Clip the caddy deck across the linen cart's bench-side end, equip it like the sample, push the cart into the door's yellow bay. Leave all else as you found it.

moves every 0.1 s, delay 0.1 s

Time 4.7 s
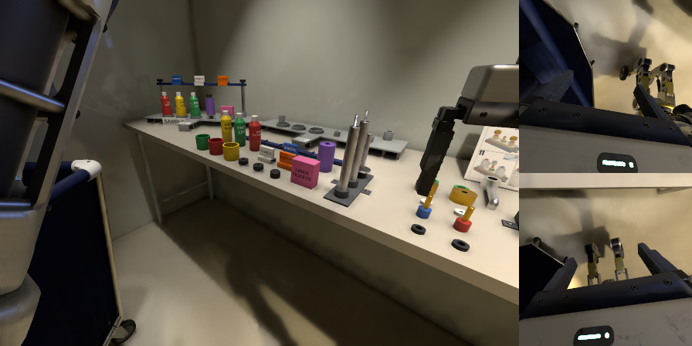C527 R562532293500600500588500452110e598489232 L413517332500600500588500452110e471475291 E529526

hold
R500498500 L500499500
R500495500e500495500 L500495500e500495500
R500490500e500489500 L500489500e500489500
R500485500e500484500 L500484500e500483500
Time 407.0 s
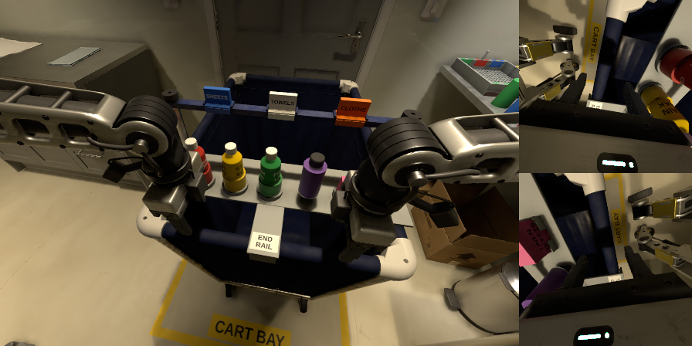C547 R540591292500600502483502401066e610525279 L467592305503600502517497598066e397521290 E503547

hold
hold
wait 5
L501500500
hold
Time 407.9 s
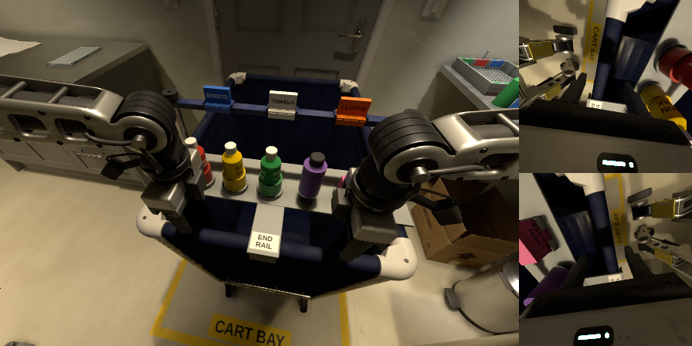C547 R540591292500600502483502401066e610524279 L467591305503600502517497599066e397520290 E503547

hold
hold
hold
hold
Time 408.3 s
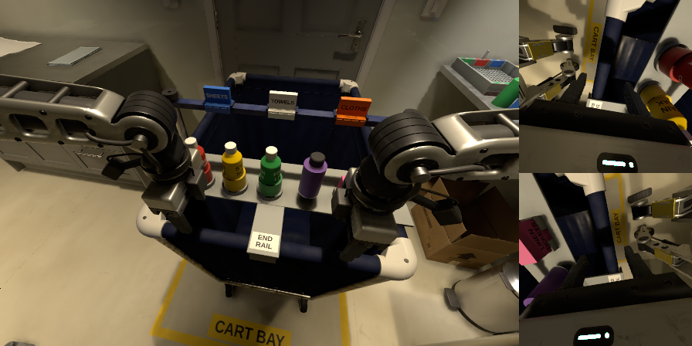C547 R540591292500600502483502401066e610524279 L467591305503600502517497598066e397520290 E503547

hold
hold
hold
hold
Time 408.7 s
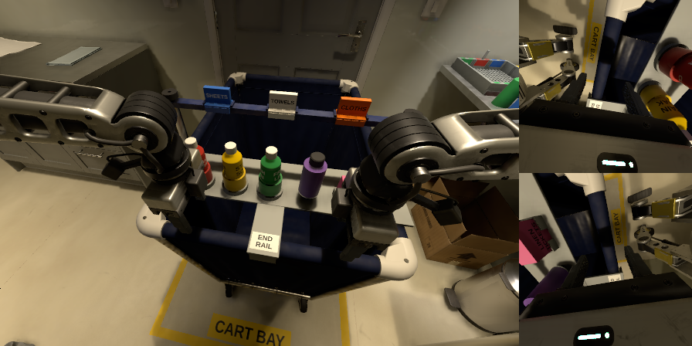C547 R540591292500600502483502401066e610524279 L467591305503600502517497598066e397520290 E503547

done
